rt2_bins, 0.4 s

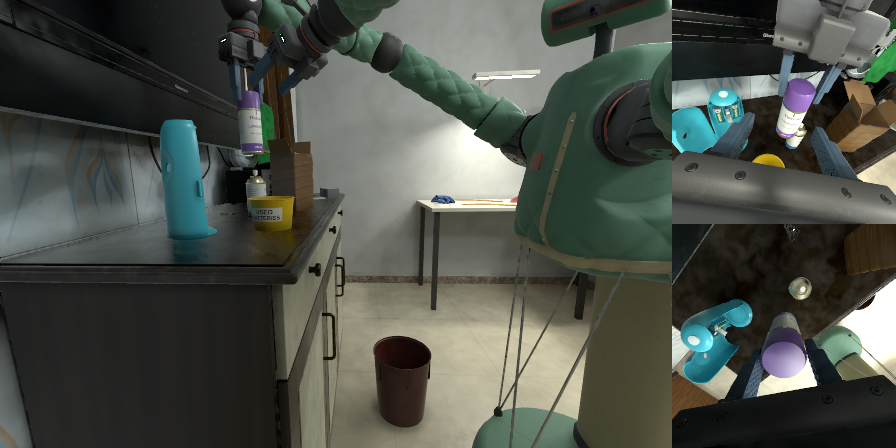R 868 65 1249, 0 0 -100, -48 -88 0, 53. L 795 130 1260, 78 -43 -45, -48 -88 0, 75. Base. Camera 597 786 1077, 10 -98 -17, -100 -9 -2

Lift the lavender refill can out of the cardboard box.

0 131 138 123 128 129 127 155 143 115 102 126 125 127 82 128 128 128
